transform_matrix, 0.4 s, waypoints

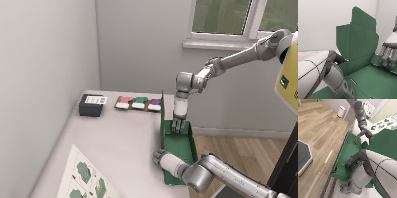R 526 -109 849, -3 -18 -98, 20 96 -18, 59, tips 13 14 134, 25 85 136, 7 93 135, -12 96 131. L 601 107 827, 0 -72 -69, -90 30 -31, 61, tips 13 -14 129, 25 -91 135, 6 -92 135, -11 -92 131. Base. Camera 721 858 1598, -2 -85 -53, -100 -1 6
right matrix: -0.980 0.199 -0.028 0.526 0.201 0.963 -0.177 -0.109 -0.008 -0.179 -0.984 0.849; gripper: 0.059; thumb: 0.013 0.014 0.134; index: 0.025 0.085 0.136; middle: 0.007 0.093 0.135; ring: -0.012 0.096 0.131
left matrix: -0.435 -0.900 -0.004 0.601 -0.622 0.304 -0.722 0.107 0.651 -0.312 -0.692 0.827; gripper: 0.061; thumb: 0.013 -0.014 0.129; index: 0.025 -0.091 0.135; middle: 0.006 -0.092 0.135; ring: -0.011 -0.092 0.131
base: 0.000 0.000 0.000

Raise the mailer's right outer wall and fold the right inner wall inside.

right matrix: -0.999 0.053 -0.008 0.541 0.053 0.981 -0.186 -0.106 -0.002 -0.186 -0.982 0.854; gripper: 0.054; thumb: 0.014 0.019 0.134; index: 0.025 0.086 0.136; ring: -0.011 0.095 0.131
left matrix: -0.458 -0.889 0.008 0.600 -0.617 0.312 -0.722 0.106 0.639 -0.336 -0.692 0.812; gripper: 0.074; thumb: 0.011 0.001 0.131; index: 0.024 -0.088 0.135; middle: 0.007 -0.092 0.136
